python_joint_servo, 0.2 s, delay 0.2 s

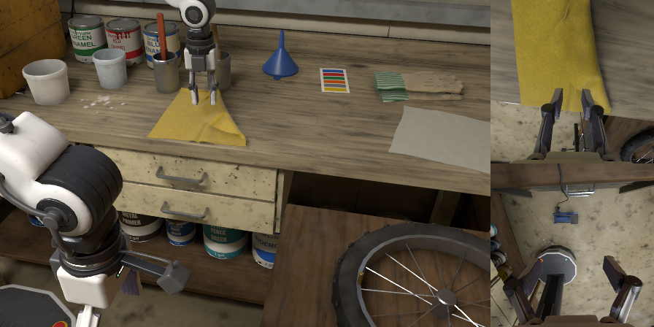R joints 125 0 68 0 -58 0, 679 -248 119, 0 0 -100, 0 -100 0, 96. L joints 132 25 86 -23 -44 96, 593 426 74, 1 0 -100, 99 14 1, 32. Torso joints 658. Camera 910 -545 619, -17 79 -59, 98 21 0
right.servo_j([2.186, 0.000, 1.180, -0.001, -1.004, 0.001])
right.gripper.move(0.096)
left.servo_j([2.302, 0.432, 1.509, -0.401, -0.772, 1.669])
left.gripper.move(0.032)
torso.move(0.658)

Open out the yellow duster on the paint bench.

right.servo_j([2.183, 0.000, 1.176, -0.002, -1.005, 0.002])
left.servo_j([2.412, 0.654, 1.716, -0.756, -0.728, 1.926])
left.gripper.move(0.033)
